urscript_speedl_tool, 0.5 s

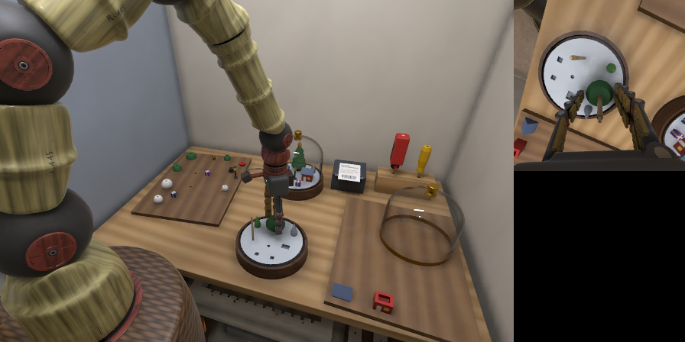R 35 587 641, 0 100 0, -18 0 98, 65. Base. Camera 668, -2 54 84, 100 3 0

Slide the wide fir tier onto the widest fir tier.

speedl(in_tool([-0.001, 0.000, -0.035, 0.00, 0.00, 0.00]), a=5)
rq_move(129)
set_base([0.000, 0.000, 0.000])
